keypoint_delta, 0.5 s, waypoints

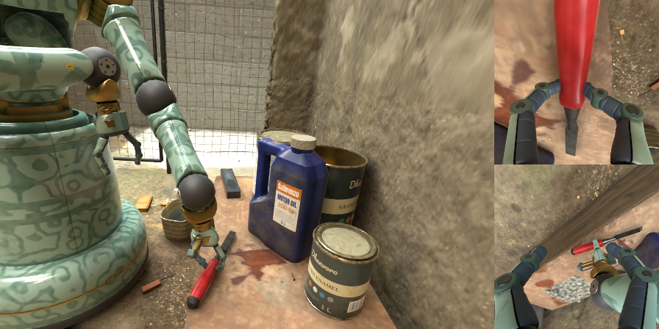R -224 194 462, 15 99 -6, 55 -3 83, 51, tips 0 -31 96, 0 31 97. L -52 395 426, 16 99 -1, -95 15 27, 13, tips 0 9 93, 0 -15 96. Camera 413, 2 36 93, 100 -6 0

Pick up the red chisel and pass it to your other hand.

R502545499548490492523490492t500502500i500498500 L502500487512498489480502483t500472478i500542447
